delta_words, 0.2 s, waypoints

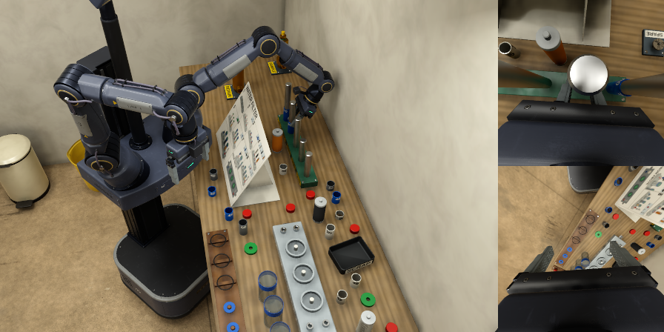R -185 982 917, 0 100 0, 65 0 76, 110. L 159 1323 1497, -54 84 -10, -18 0 98, 31. Base. Camera 1416, -1 73 68, 100 2 0

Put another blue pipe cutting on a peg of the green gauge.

R right 0 tipaway 0 L left 1 down 5 open 21
